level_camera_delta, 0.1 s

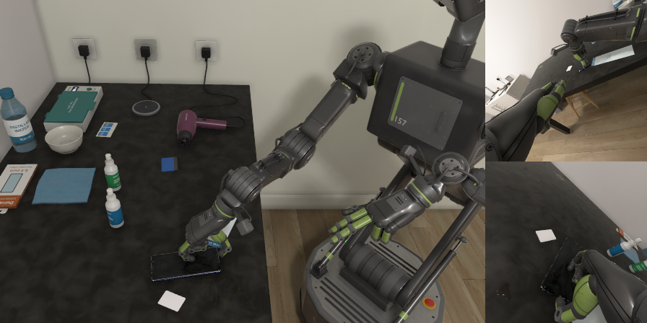R -62 797 640, 8 100 -3, -98 7 -19, 37, tips 15 10 113, 15 81 114, 6 44 74, -9 40 66, -22 39 59. L 303 685 617, -15 99 -1, 94 14 32, 30, tips 55 -104 74, 27 -143 97, 5 -154 102, -10 -38 59, -24 -37 55. Camera 811, 2 61 79, 100 -3 0

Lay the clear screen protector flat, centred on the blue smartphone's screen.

R501508503502500497506t500500500i499513503m500500499r500500500l500500500 L499500500500500500501t500500501i500500500m500500500r500500500l500501501
